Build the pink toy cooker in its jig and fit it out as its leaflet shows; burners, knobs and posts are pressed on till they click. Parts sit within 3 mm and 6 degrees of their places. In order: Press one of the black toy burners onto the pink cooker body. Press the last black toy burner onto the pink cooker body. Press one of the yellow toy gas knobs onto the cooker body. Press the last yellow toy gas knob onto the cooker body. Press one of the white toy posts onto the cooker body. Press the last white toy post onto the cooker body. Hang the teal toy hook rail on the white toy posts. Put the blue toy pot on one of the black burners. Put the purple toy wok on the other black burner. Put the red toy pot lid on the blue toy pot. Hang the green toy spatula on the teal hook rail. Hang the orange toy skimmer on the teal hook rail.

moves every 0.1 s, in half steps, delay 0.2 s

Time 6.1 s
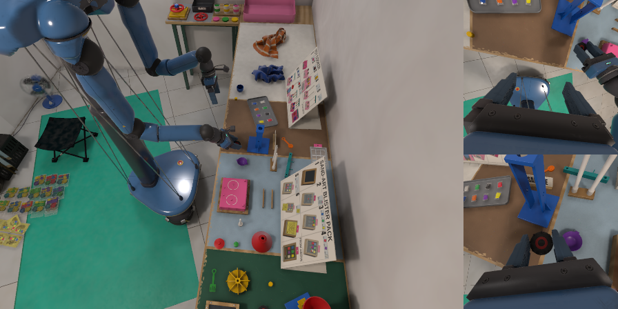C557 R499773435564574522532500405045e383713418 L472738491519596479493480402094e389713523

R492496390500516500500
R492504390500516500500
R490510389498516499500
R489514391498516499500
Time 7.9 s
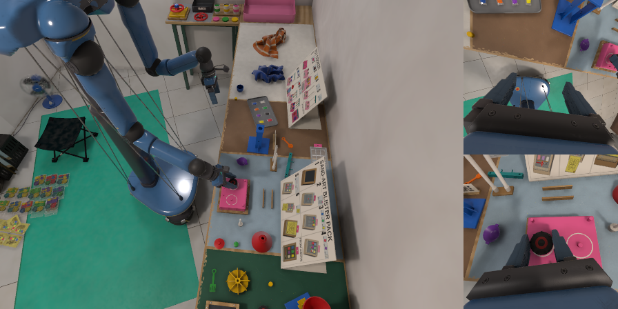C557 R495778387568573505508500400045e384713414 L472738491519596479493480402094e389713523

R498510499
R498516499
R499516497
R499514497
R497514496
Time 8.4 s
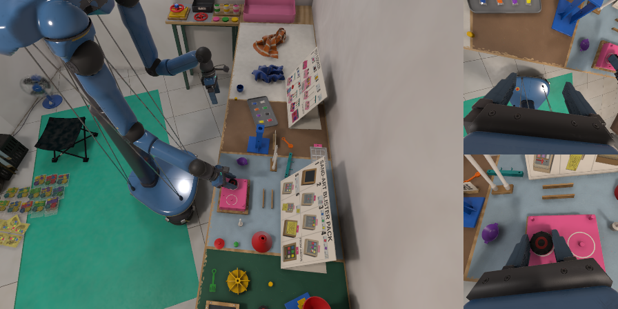C557 R495780387568573505508500400045e385713414 L472738491519596479493480402094e389713523

R496514498
R496514498
R495516497
R495516497501500503500
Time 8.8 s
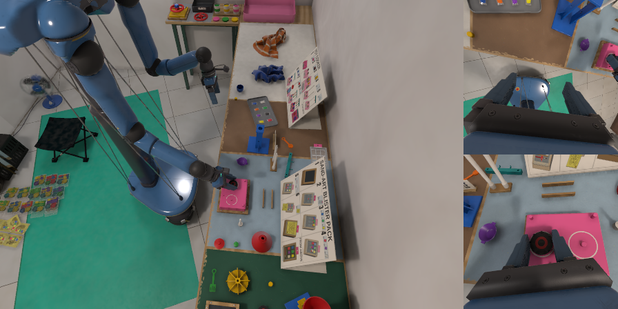C557 R495782387568573505508500400045e385712413 L471738492519596479493480402094e389713523

hold
hold
R496512498
R496506498501500503510
R496506498501500503509
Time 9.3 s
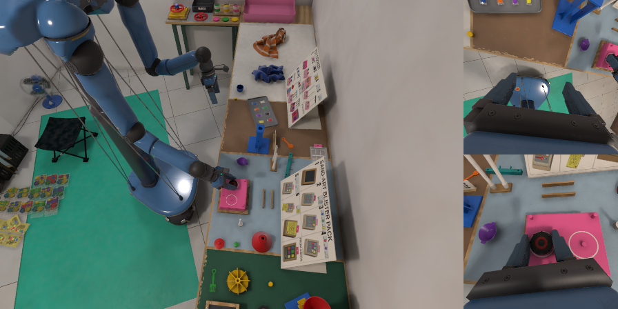C557 R495782387568573505508500400045e385712413 L471738492519596479493480402094e389713523

hold
hold
hold
hold
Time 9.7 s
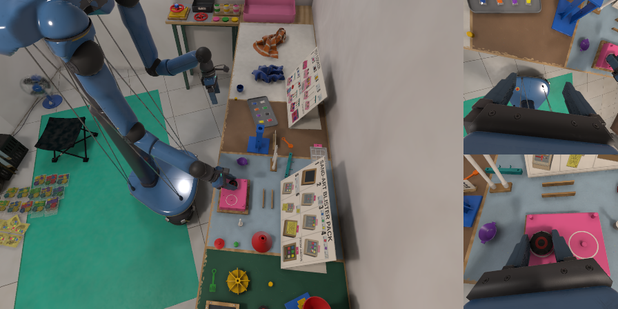C557 R495782387568573505508500400049e385712413 L472738491519596479493480402094e389713523

R497500496
R497482496
R501458494
R512442490500502500500
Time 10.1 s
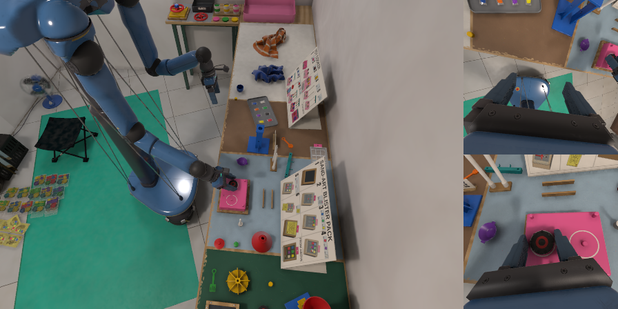C557 R494782387567574505508500400054e385713414 L472738491519596479493480402094e389713523

R525434482501504503500
R538426475501508503500
R545422469500508504500
R545424469500508504500
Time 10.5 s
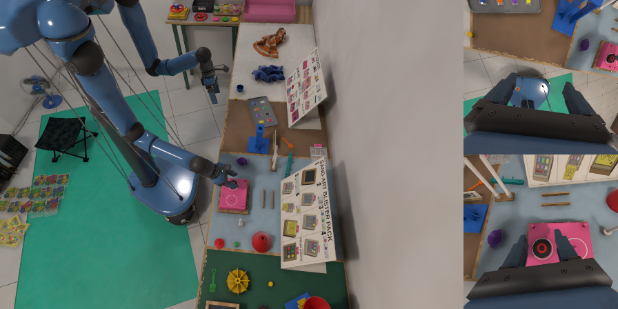C557 R500766384567575503504500400054e387712412 L471738492519596479493480402094e389713523

R543428470501508503500
R530446477499506502500
R519464485499504502500
R509482491
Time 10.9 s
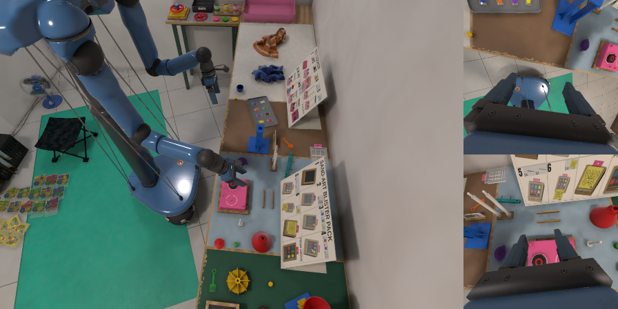C557 R508751379565576500499500400054e396710409 L472738491519596479493480402094e389713523

hold
hold
hold
B501498499
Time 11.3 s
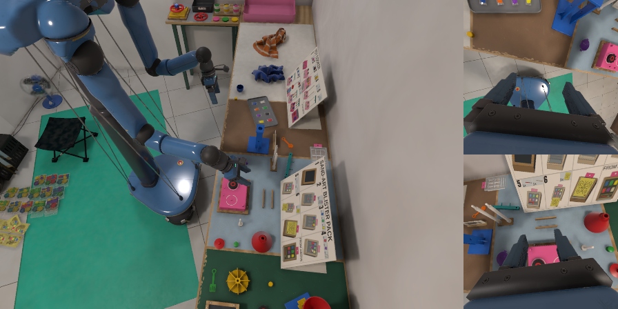C557 R510748377564577499498500400054e398710408 L472738491519596479493480402094e389713523

B505494497
B511487494
B517479490
B521472487
B525467485
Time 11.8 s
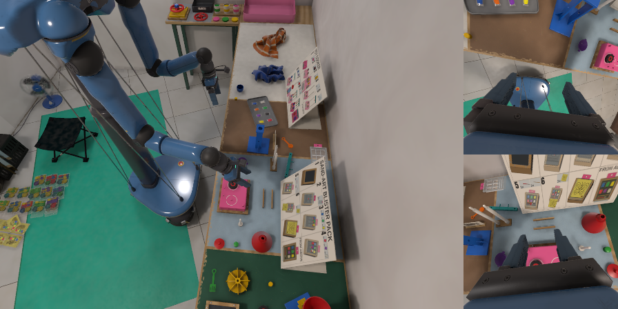C557 R511747372564576497497499400054e401710401 L474738487519596478491479403094e393713517

B529463483
B532460481
B533458479
B533457479
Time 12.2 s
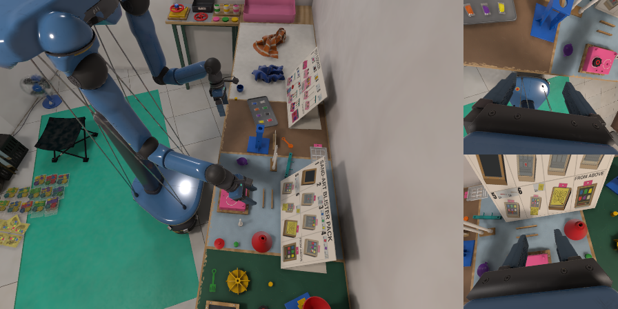C557 R518748344564577494491500400054e408710382 L487738461518596477486480403094e407713499

B534456479
B533457480
B531460481
B528465483
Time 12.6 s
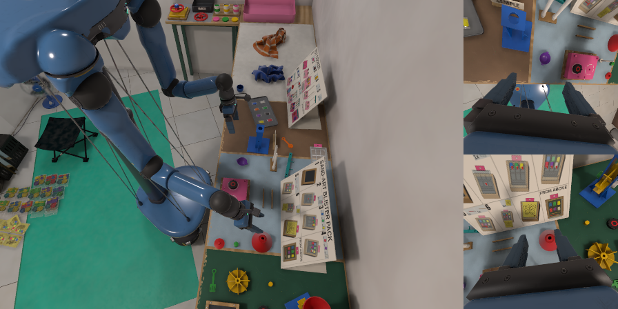C557 R522748318564577490485500401054e415710359 L498738436516596476480480404094e421713475

B524470486
B519475488
B514481491
B509489494
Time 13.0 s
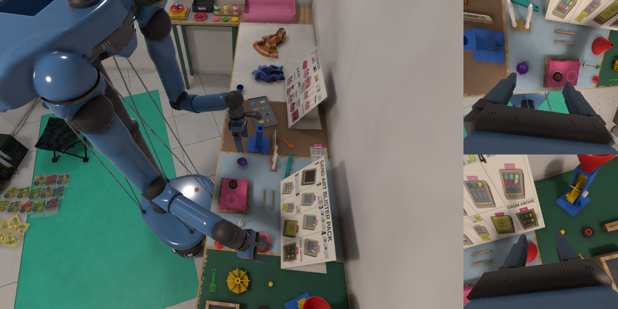C557 R525749292563577487480500402054e420710342 L507738411515596476475480405094e431713458

hold
hold
hold
hold
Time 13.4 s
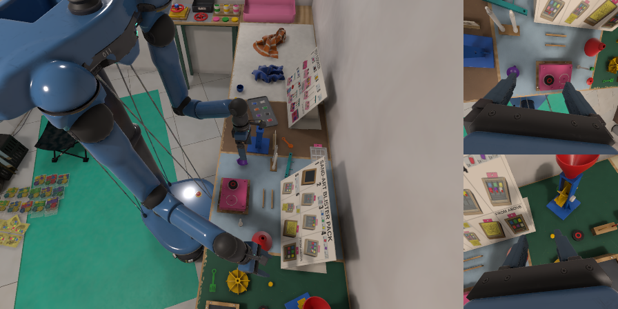C557 R525749287563577487479500402054e420710339 L509738406515596476474480405094e433713454

hold
hold
hold
R496508498e505506503 L496508498e504508500
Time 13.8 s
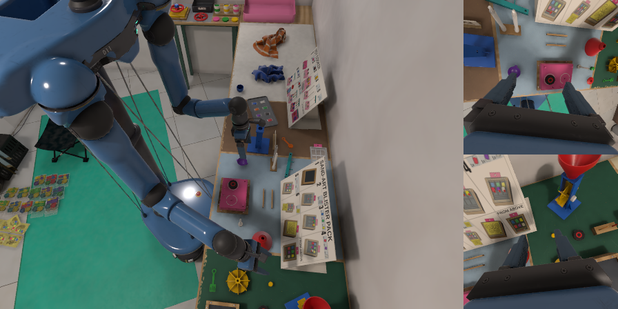C557 R525748288563577486479500402054e421710339 L508738407515596475474480405094e433713454

R497520501e505518503 L497520501e504520500
R497534501e505532503 L497534501e504534500
R498544499e504540502 L496544498e503540499
R497554496e504542502 L497554496e499542502
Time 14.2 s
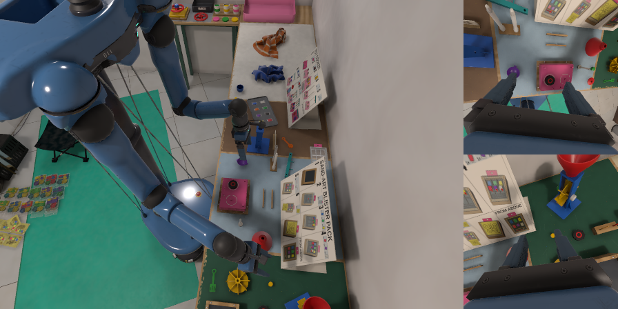C557 R525752288563577486479500402054e421714339 L508742407515596475474480405094e433717454

R497552496e504540502 L497550496e502540501
R497544496e504540502 L496542498e503540499
R498540499e505540503 L496538498e504540500
R498540499e504540502 L498540499e505540498
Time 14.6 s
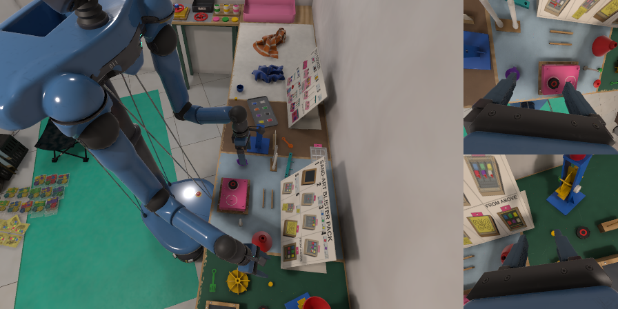C557 R525763288563577487479500402054e420723339 L508753407515596476474480405094e432726455

R498542499e504540502 L498544499e503540499
R496542498e504540502 L496542498e503540499
R496542498e504540502 L496542498e503540499
R496540498e504540502 L497540496e505540498
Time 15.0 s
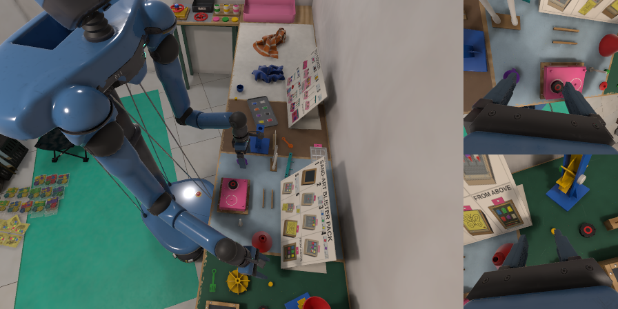C557 R525771288563577486479500402054e420732339 L508761407515596476474480405094e432735455

R498540499e504540500 L496540498e505540498
R498538499e506540501 L498536499e505540498
R499530497e506540501 L498528499e508540497
R497516496e504524500 L498516499e508526497
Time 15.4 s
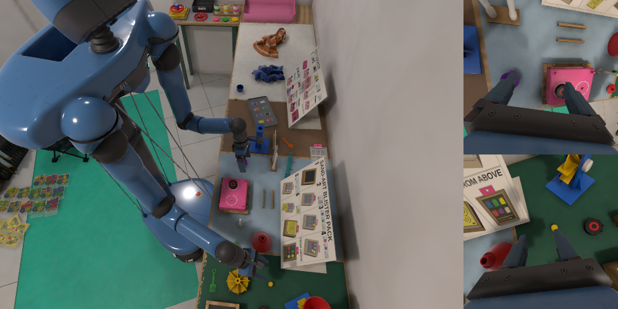C557 R525779288563577487479500402054e420741339 L508769407515596476474480405094e433744454

hold
L497500496
hold
hold
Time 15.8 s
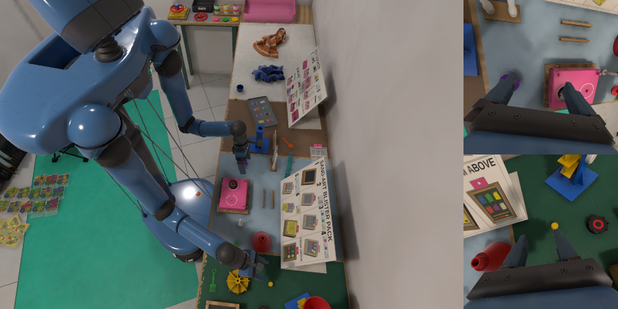C557 R525782288563577486479500402054e421744339 L508772407515596476474480405094e433747454

R497504496500500500508
R499504479502504501500 L498502499
R500504457501508503500
R497506436502514505500
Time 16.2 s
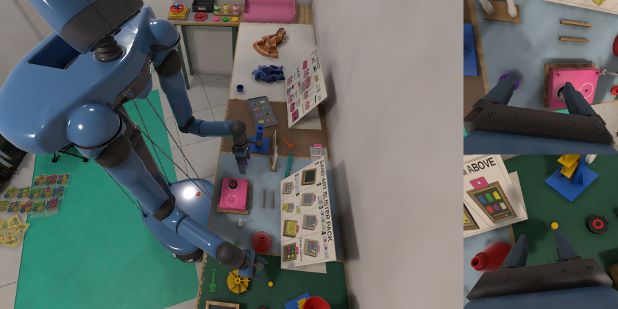C557 R525782286562577486478500402054e421744338 L508772407515596476474480405094e433747454

R497506419502516505500
R497506410502518505500
R498506409502520505500
R499504416502518505500
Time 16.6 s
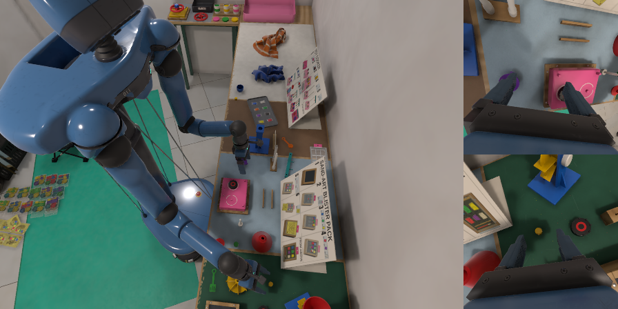C557 R525783272558579481469500405062e428740330 L508772407515596476474480405094e433747454

R497504424502516505500
R496504442501512503500
R498504461499508502500
R497502480
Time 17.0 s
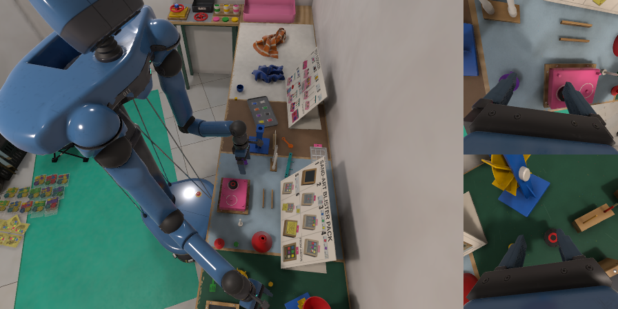C557 R525784254552582475456501410062e434735321 L508772407515596476474480405094e433747454

R497500494500502500500
hold
hold
hold
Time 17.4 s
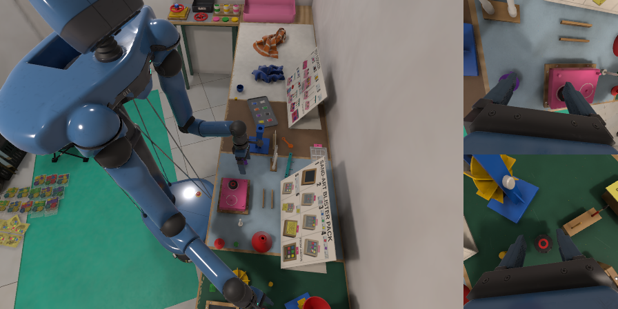C557 R525784251551582474454500411062e435734320 L508772407515596476474480405094e433747454

hold
R499524497500498500500
R499544497
R497548496
R497540496
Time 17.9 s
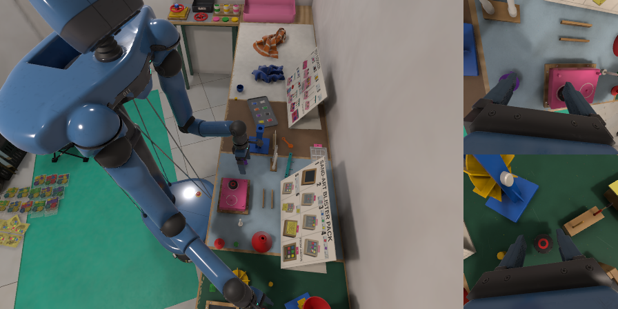C557 R525790251551582474455500411062e435734320 L508772407515596476474480405094e433747454

R498524499
hold
R498502499
R496502498500500500460
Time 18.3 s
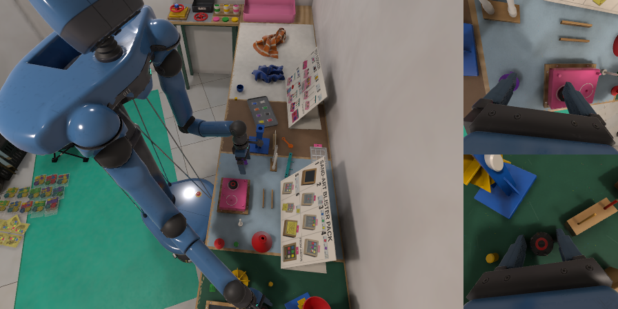C557 R525794251551582474455500411062e436733319 L508772407515596476474480405094e433747454

R496502498500500500460
R498502499500500500460
R499502497500500500460
R499502497500500500460
R498502499500500500490
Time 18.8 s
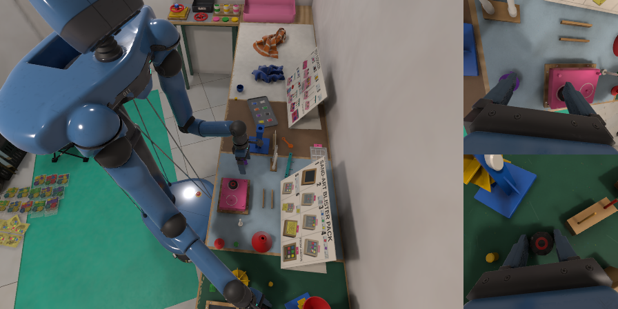C557 R525794251551582474455500411045e436733319 L508772407515596476474480405094e433747454

R498502499501500498490
R496502498501500498490
R496502498
hold
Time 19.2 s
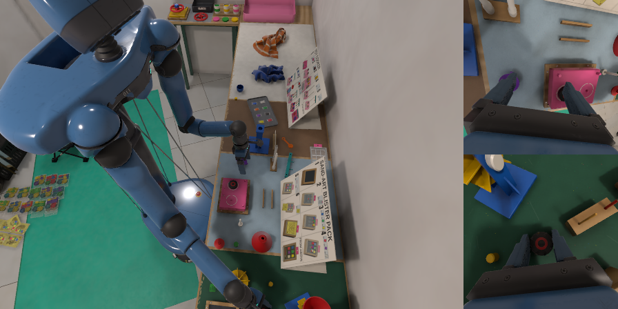C557 R525794251551582474455500411045e436733319 L508772407515596476474480405094e433747454

hold
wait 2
R498478499500498500500
R498454504500496500500
R491446527501492503500
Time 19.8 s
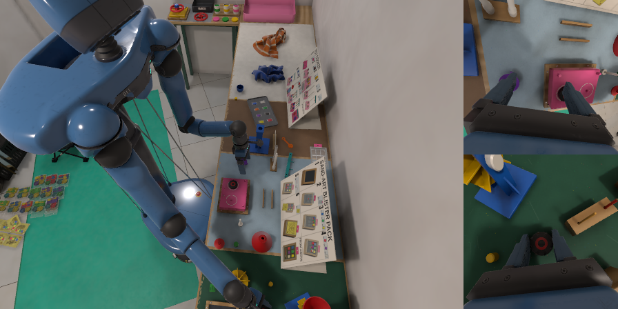C557 R525792251552582474455500411045e435734319 L508772407515596476474480405094e433747454

R482450556501488503500
R476450577501482503500
R474450590503476504500
R473450594502474505500
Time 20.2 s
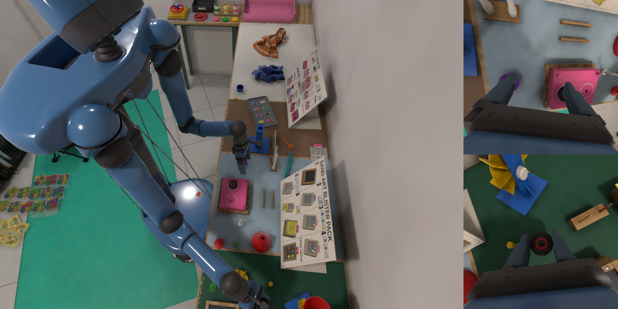C557 R522780262552583479463499407045e430738326 L508772407515596476474480405094e433747454

R473452596503476504500
R473454596503474504500
R470456597503474504500
R470462602502474501500
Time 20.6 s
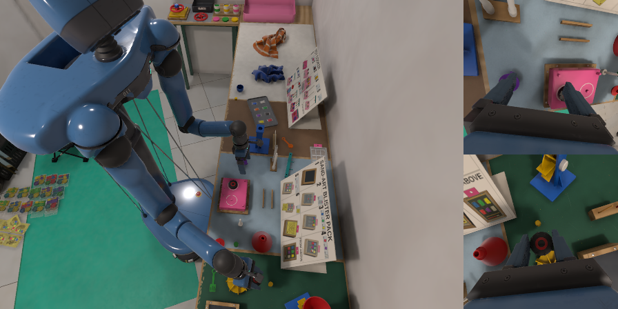C557 R516768283553584489481499402045e423743335 L508772407515596476474480405094e433747454

R471470604502474501500
R470480606502474501500
R469490608502474501500
R467502607503474499500
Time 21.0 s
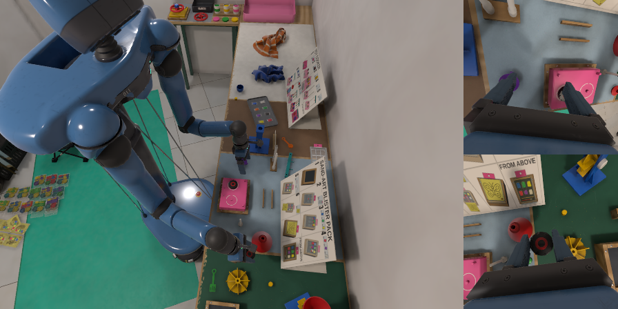C557 R510761306553585499500499400045e416745343 L508772407515596476474480405094e433747454

R467512607503474499500
R467522607503474499500
R470528606503474499500
R469534603502474496500
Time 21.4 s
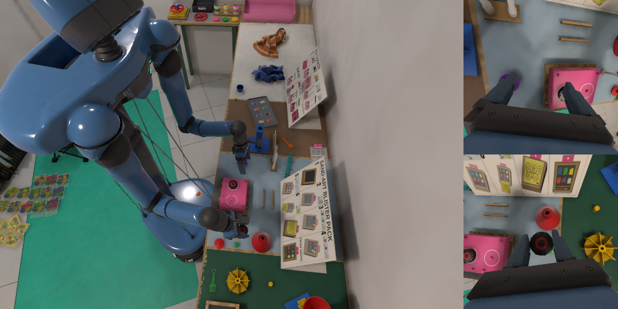C557 R503763333552585511521500402045e405747351 L508772407515596476474480405094e433747454

R470540602502474496500
R470542602503474495500
R469542599503474495500
R472536585502478496500
